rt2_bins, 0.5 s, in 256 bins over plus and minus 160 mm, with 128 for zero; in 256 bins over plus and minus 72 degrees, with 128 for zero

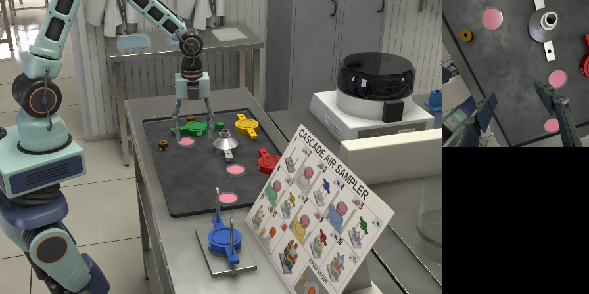R 426 -151 131, -1 0 -100, 87 -49 -1, 78. Base. Camera -413 -1474 910, 51 72 -47, 81 -58 -1

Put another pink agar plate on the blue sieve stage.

0 165 213 105 128 128 130 111 128 128 128
